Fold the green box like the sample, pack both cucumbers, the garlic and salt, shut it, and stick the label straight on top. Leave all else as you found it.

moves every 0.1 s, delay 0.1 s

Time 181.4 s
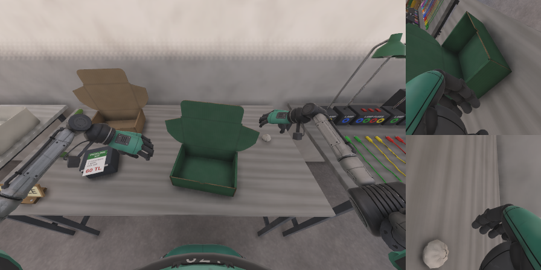C546 R587626382520592535414500550086t515497624i521598625m504597625r488597621l472598606e595579272 L441614329505597525401502511031t515476624i521430625m504430625r487430621l472427610e393581245 E500543

hold
hold
hold
hold
hold
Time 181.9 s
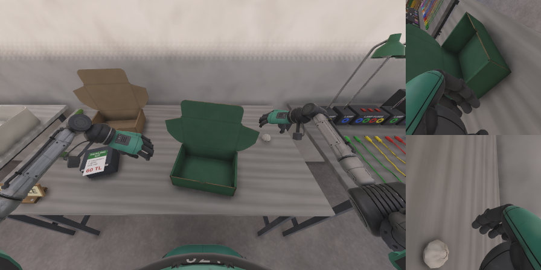C546 R587626382520592535414500550086t515497624i521598625m504597625r488597621l472598606e595579272 L441614329505597525401502511031t515476624i521430625m504430625r487430621l472427610e393581245 E500543

R500515499t500504500i500498500m500498500r500498500l500499501
R500531499t500507500i500495500m500495500r500494500l500496502
R500540499
R500534500501501500500i500495500m500495500
R500527499t500508501m500498500l500498501
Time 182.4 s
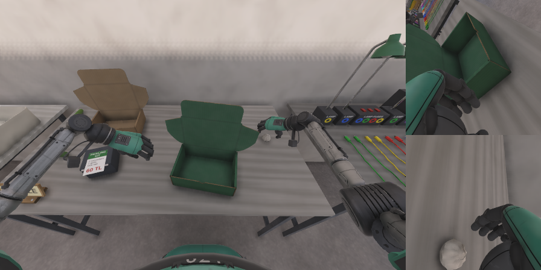C546 R587639382520591535414500551074t515503624i521592625m504592625r488592621l472594607e591581273 L441614329505597525401502511031t515476624i521430625m504430625r487430621l472427610e393581245 E500543

R500519499t500500501m500498500
R501510499
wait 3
R500500500
hold
Rt500503499i500495500m500494500r500494500l500495501
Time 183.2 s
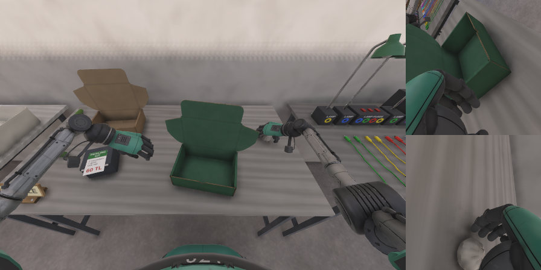C546 R587644381521591535414500551072t515503625i521590625m504590625r488592621l472593608e590581274 L441614329505597525401502511031t515476624i521430625m504430625r487430621l472427610e393581245 E500543

Rt500508499i500489500m500489500r500488500l500489501
Rt500510500i500488500m500488500r500488500l500488501
Rt500512500i500488500m500488500r500488500l500488500
Rt500511500i500488500m500488500r500488500l500488500
Rt500510500i500489500m500489500r500489500l500490500
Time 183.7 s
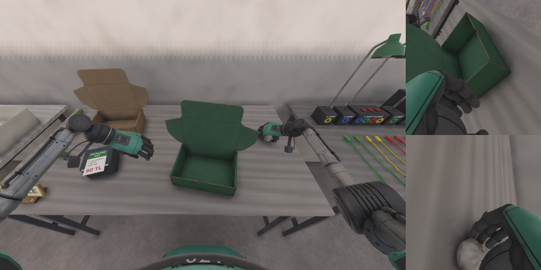C546 R587644381521591535414500551041t515517624i521573626m504574626r488574621l472575609e590581274 L441614329505597525401502511031t515476624i521430625m504430625r487430621l472427610e393581245 E500543

Rt500497500i500497500m500499500r500495500l500495500
Rt500505499i500498499m500500499r500497500l500498500
Rt501514497i500496498m500499498
Rt501519496i500493498m500497498
R500499500t501511498i500495499m500497499
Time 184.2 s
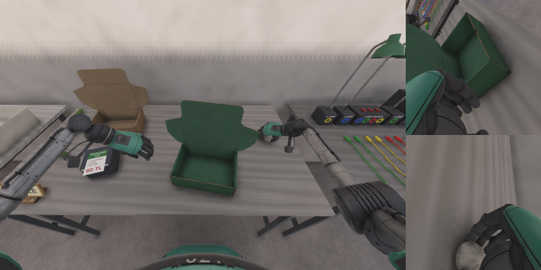C546 R587644381521591535414500551038t515519624i521572625m504573625r488567621l472569609e590581274 L441614329505597525401502511031t515476624i521430625m504430625r487430621l472427610e393581245 E500543

Rt501511499i500492499m500494500r500498500l500498500
R500496500
R500492500m500494499
R500484500
R500475500
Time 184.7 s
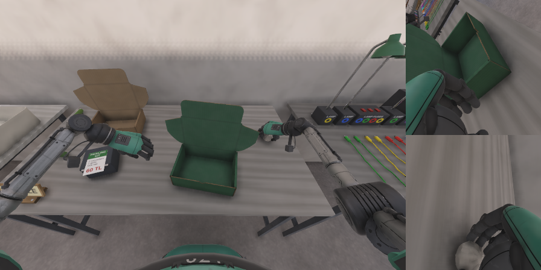C546 R587641381521591535414500551038t515518625i522570625m504571626r488565621l473568609e591581273 L441614329505597525401502511031t515476624i521430625m504430625r487430621l472427610e393581245 E500543

R500466499
R499462499
R500469499
R500483500t501515497
Rt501516496i499492498
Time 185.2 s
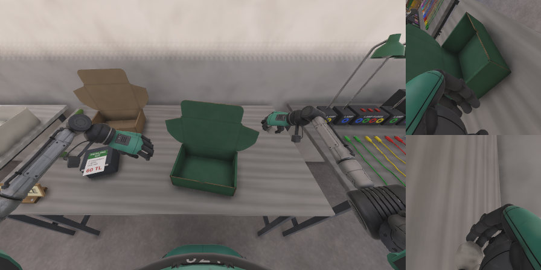C546 R587627381521591535414500551037t515519624i522570625m504571626r488565621l473568609e595579271 L441614329505597525401502511031t515476624i521430625m504430625r487430621l472427610e393581245 E500543

Rt501518496i499491498m501495498
hold
R498499497
R494497478498499501500m500494498
R489496457496498502500
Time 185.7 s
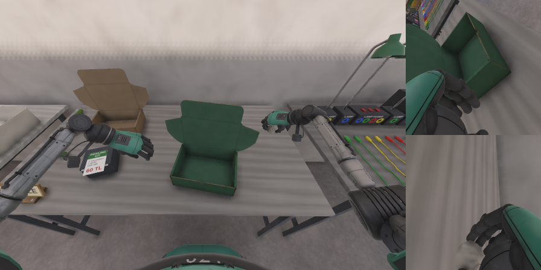C546 R586626378520592535414500551037t515519624i521571625m504572625r488565621l472568609e597580269 L441614329505597525401502511031t515476624i521430625m504430625r487430621l472427610e393581245 E500543

R486495444495497503500
R484494442495497503500
R483494443495497504500
R482495444495497504500
R482495444494497504500
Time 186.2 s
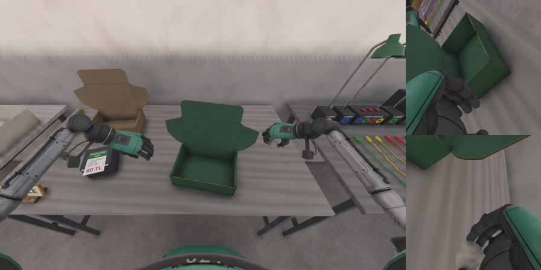C546 R579624350514595528412499547037t515519624i521571625m504571625r488565621l472567609e608583246 L441614329505597525401502511031t515476624i521430625m504430625r487430621l472427610e393581245 E500543

R481495444494497503500
R477494446493497503500
R471494450493497503500
R461494460492497502500
R453495470491497501500
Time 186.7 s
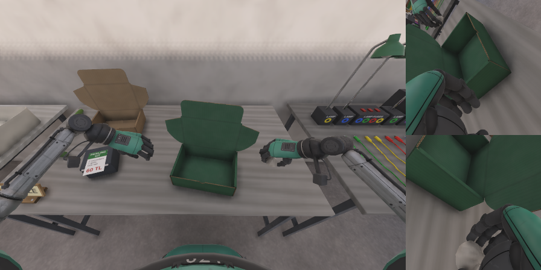C546 R566621325508598519410499543037t515519624i521571625m504571625r488565621l473567609e614579231 L441614329505597525401502511031t515476624i521430625m504430625r487430621l472427610e393581245 E500543

R446495483491497501500
R444495492492497500500
R442495498493498499500
R442494499494499499500e468523536
R441494499494499499500e463522535
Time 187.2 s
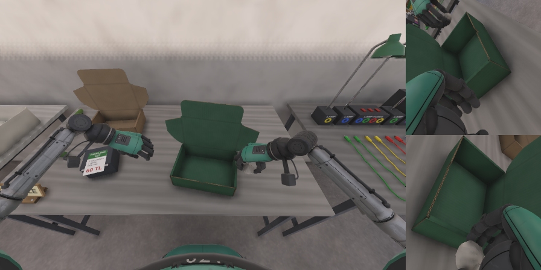C546 R537619320509599506408506539037t515519624i521571625m504571625r488565621l473567609e605587244 L441614329505597525401502511031t515476624i521430625m504430625r487430621l472427610e393581245 E500543

R441494499494499499500
R441493500495499498500
R444497500495499498500
R452509500496499499500
R464524500497499499500
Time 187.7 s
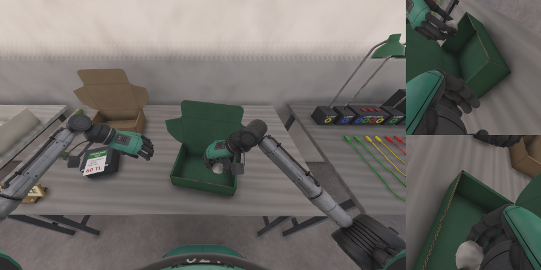C546 R509618319513599497408513536037t515519624i521571625m504571625r488565621l473567609e585594260 L441614329505597525401502511031t515476624i521430625m504430625r487430621l472427610e393581245 E500543

R480537499
R493543500
R500543499
R502539500
R501530500
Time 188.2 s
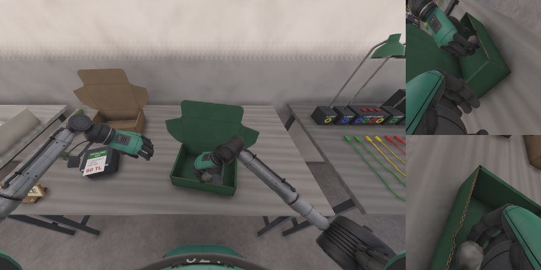C546 R504637319513599495407514535037t515519624i521571625m504571625r488565621l473567609e581597257 L441614329505597525401502511031t515476624i521430625m504430625r487430621l472427610e393581245 E500543

R500520500
R500510500
hold
Rt499517497m501496500
hold
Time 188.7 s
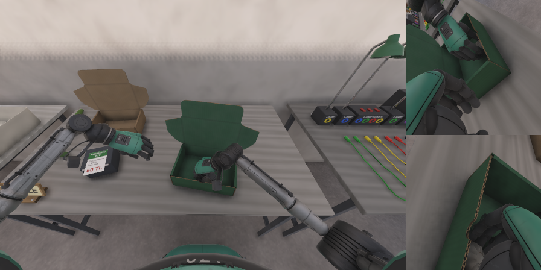C546 R503642319513599496407513535037t516518624i521570625m504571625r488565621l473567609e580598257 L441614330505597526401502511031t515476624i521430625m504430625r487430621l472427610e393581246 E500543

hold
R502502500t499509499i500496499m500498500 Lt500507500i500494500m500494500r500494500l500494500
R502499500t500501500i500501500m499500500 Lt500512500i500488500m500488500r500488500l501490500
R501490500t500499500m500501500r500501500l500501500 Lt500517500i500484500m500484500r500486500l500484499
R501478500t501499500i500501500m500501500r500502500l500502500 Lt500513500i500488500m500488500r500487500l501490500
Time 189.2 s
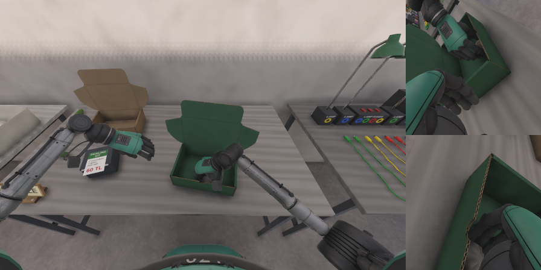C546 R504641319513599496407514535039t516517624i521571625m504572625r488565621l473568609e581597256 L441614329505597525401502511053t515487624i521418625m504419625r487419622l473416610e393581245 E500543

R501462500t500498500i500502500m500502500r500503500l500503500 Lm500493500
R500452500t500494500i500509500m500508500r500512500l500512500 Ll500499500
R500447500t499492500i500511500m500510500r500516500l500514500 Lr500499500l500498499
R500450500t499495500m500508500
R500467500r500507500l500506500
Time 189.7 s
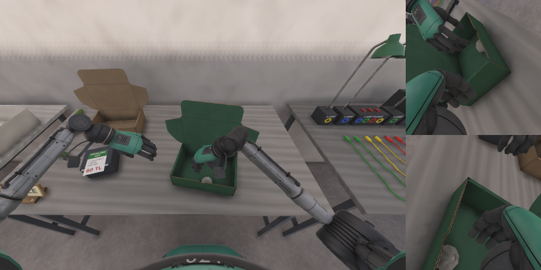C546 R504616319513599496407513535057t515510624i521582625m504582625r488582621l473583609e581594263 L441614329505597525401502511068t515495624i521412625m504412625r487411622l473412610e393581245 E500543

Rm500502500l500504500
hold
hold
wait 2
B499502498
B497505495
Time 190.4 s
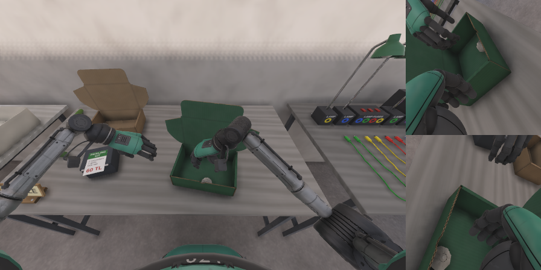C546 R504615319513599496407514535058t515510624i521583625m504583625r488584622l473586609e581593264 L441614329505597525401502511068t515495624i521412625m504412625r487411622l474413610e393581245 E500543

B495509493
B493512491
B492514489
B491517486
B489520483
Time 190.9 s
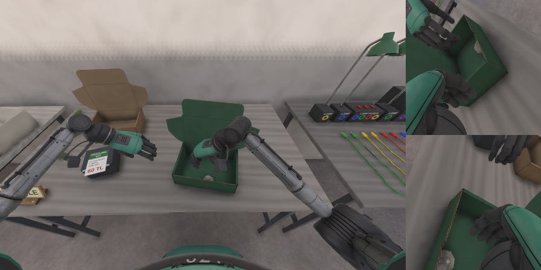C546 R504615319513599496407514535058t515510624i521583625m504583625r488584622l473586609e580593263 L441614329505597525401502511068t515495624i521412625m504412625r487411622l474413610e392581245 E500543

B487522481
B486524479
B485527477
B484531475
B482533473
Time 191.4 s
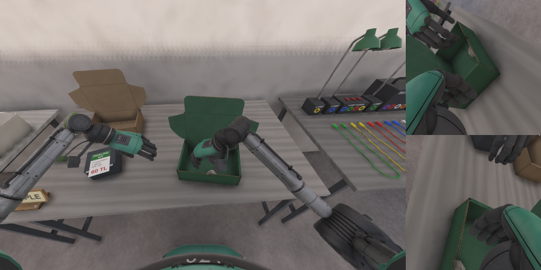C546 R504615319513599496407514535058t515510624i521583625m504583625r488584622l473586609e579593262 L441614329505597525401502511068t515495624i521412625m504412625r487411622l474413610e391581245 E500543

B481535471
B480536469
R500499499 B479539468
B478541466
B477543465
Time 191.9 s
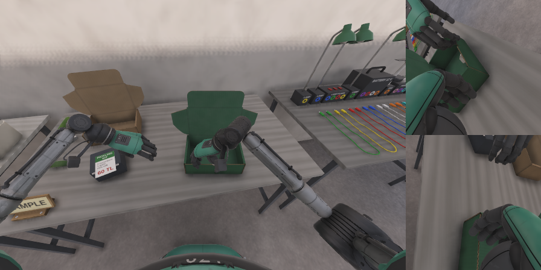C546 R504615319513599496407514535058t515510624i521583625m504583625r488584622l473586609e579593262 L441614329505597525401502511068t515495624i521412625m504412625r487411622l474413610e391581245 E500543

B477544463
B476545462
B475547461
B474548461
B474549460
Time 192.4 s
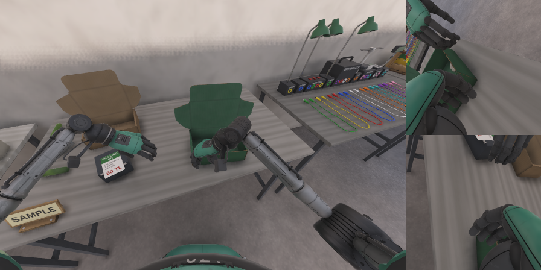C546 R504615319513599496407514535058t515510624i521583625m504583625r488584622l473586609e579593261 L441614329505597525401502511068t515495624i521412625m504412625r487411622l474413610e390581245 E500543

B474549459
B473550458
B473551457
B473552457
B473552458
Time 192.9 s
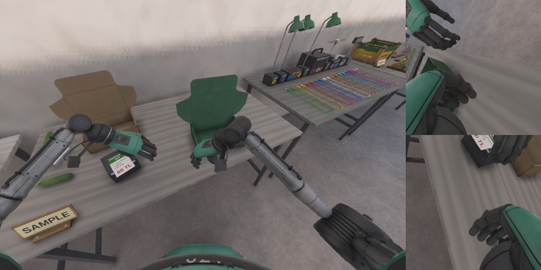C546 R504615319513599496407514535058t515510624i521583625m504583625r488584622l473586609e579593261 L441614329505597525401502511068t515495624i521412625m504412625r487411622l474413610e390581246 E500543

B473551458
B473551458
B473550458
B473550459
B474549459
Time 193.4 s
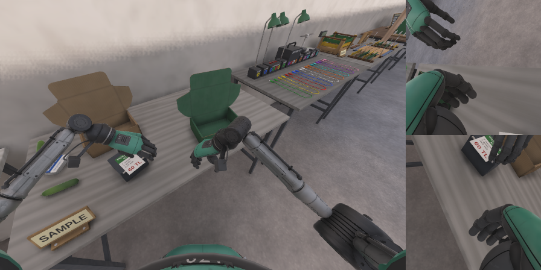C546 R504615319513599496407514535058t515510624i521583625m504583625r488584622l473586609e579593261 L441614329505597525401502511068t515495624i521412625m504412625r487411622l474413610e391581245 E500543

B475548460
B475547461
B476546462
B476545463
B477543464
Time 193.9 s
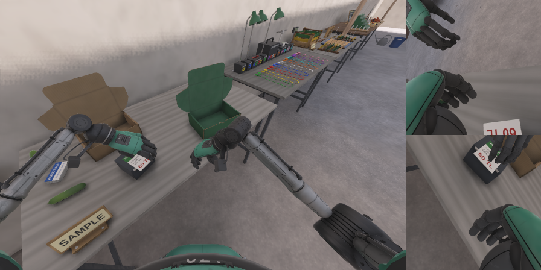C546 R504615319513599496407514535058t515510624i521583625m504583625r488584622l473586609e579593262 L441614329505597525401502511068t515495624i521412625m504412625r487411622l474413610e391581246 E500543

B478541466
B479539467
B480537469
B481535471
B482532473
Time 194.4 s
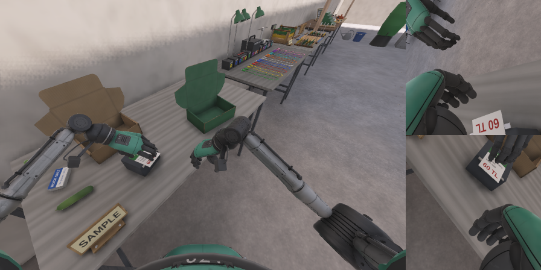C546 R504615319513599496407514535058t515510624i521583625m504583625r488584622l473586609e580593262 L441614329505597525401502511068t515495624i521412625m504412625r487411622l474413610e391581245 E500543

B483530475
B484528476
B486526479
B487523481
B489520483
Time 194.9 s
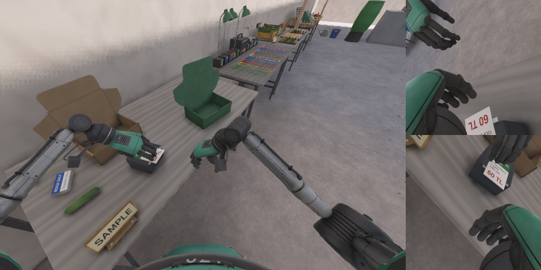C546 R504615319513599496407514535058t515510624i521583625m504583625r488584622l473586609e580593263 L441614329505597526401502511068t515495624i521412625m504412625r487411622l474413610e392581245 E500543

B490517485
B492514488
B493512491
B495509493
B497506495
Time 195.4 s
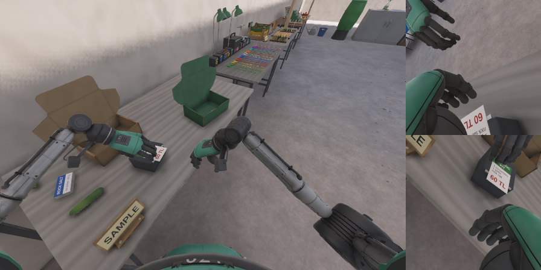C546 R504615319513599496407514535058t515510624i521583625m504583625r488584622l473586609e581593264 L441614329505597525401502511068t515495624i521412625m504412625r487411622l474413610e392581245 E500543

hold
hold
hold
hold
hold
